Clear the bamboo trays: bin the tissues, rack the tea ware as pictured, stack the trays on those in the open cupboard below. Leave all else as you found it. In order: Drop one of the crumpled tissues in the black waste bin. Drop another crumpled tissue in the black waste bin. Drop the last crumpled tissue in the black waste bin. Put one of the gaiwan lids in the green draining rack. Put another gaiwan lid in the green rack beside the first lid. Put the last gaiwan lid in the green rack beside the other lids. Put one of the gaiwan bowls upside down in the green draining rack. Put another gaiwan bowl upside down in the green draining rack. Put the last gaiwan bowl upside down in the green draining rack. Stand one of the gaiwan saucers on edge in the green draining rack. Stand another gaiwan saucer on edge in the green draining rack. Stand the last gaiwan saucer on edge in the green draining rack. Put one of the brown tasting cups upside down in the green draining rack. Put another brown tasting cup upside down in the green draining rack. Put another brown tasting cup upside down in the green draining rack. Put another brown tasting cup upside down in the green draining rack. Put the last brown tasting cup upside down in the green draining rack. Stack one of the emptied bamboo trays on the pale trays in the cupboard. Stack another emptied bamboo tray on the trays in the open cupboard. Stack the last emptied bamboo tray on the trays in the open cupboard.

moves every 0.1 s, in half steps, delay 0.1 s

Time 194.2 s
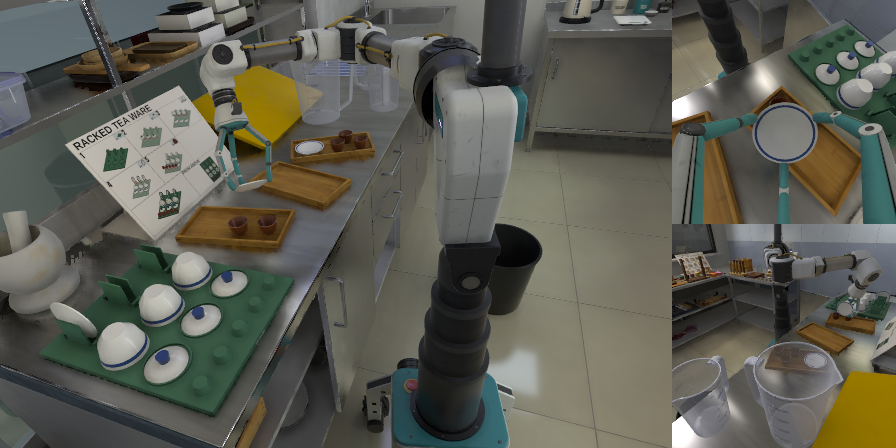C536 R429626475519581445402516490093t500448699i547528699m454526699e504561539

R389484396457516508500
R393486394460516513500
R398488390461516518500
R401490387461518523500e451546458
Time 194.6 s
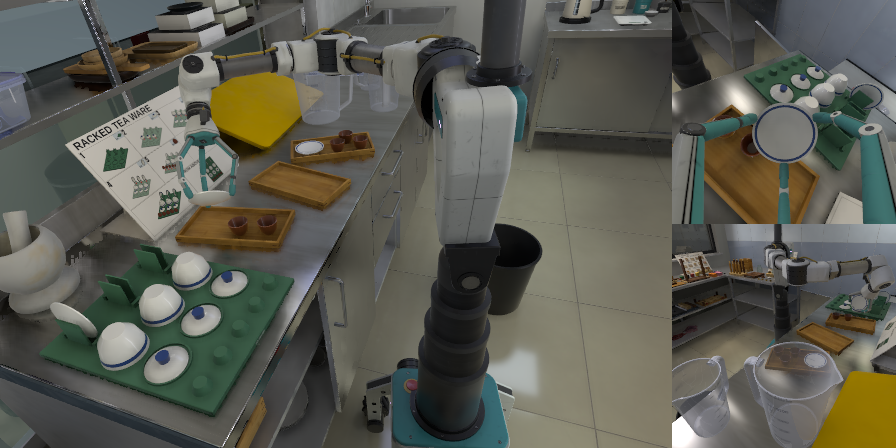C536 R409623457512565425401512495093t500448699i547528699m454526699e490566531

R404492385463518527500e458548459
R406492382464518535500e464552460
R409492379465520539500e466560458
R412494376468520545500e473568457
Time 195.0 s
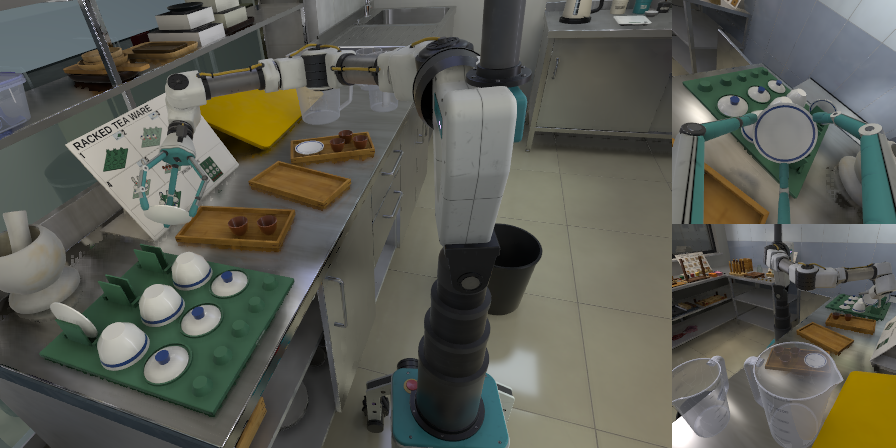C536 R391621437497548412400498503093t500448699i547528699m454526699e483573523

R416496375471522547500e476574454
R428498384473522548500e480576453
R439498395476520545500e485572453
R456498423484516535500
